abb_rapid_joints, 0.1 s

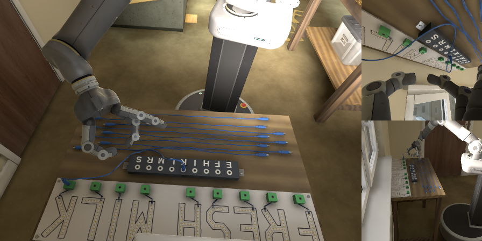R joints 17 54 -26 84 50 90 112, 701 -178 137, 42 63 -65, -82 57 1, 23, tips 0 -24 158, 30 125 157, 0 22 160, -30 125 157. Torso joints 767. Base. Camera 892 53 645, -54 -19 -82, -35 94 2
MoveAbsJ [16.7,53.9,-25.9,84.1,49.8,89.7,111.8], vmax, fine, tool0;
g_MoveTo 22.8;
Set_thumb [0.0,-24.2,157.8];
Set_index [30.3,124.9,156.6];
Set_middle [0.0,21.9,160.0];
Set_ring [-30.3,124.9,156.5];
Set_torso [767.0];
Set_base [0.0,0.0,0.0];

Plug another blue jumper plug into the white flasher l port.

MoveAbsJ [13.0,50.0,-24.8,91.0,46.4,88.9,108.6], vmax, fine, tool0;
g_MoveTo 22.9;
Set_thumb [0.0,-23.6,157.9];
Set_middle [0.0,21.8,160.1];
Set_ring [-30.3,124.9,156.4];
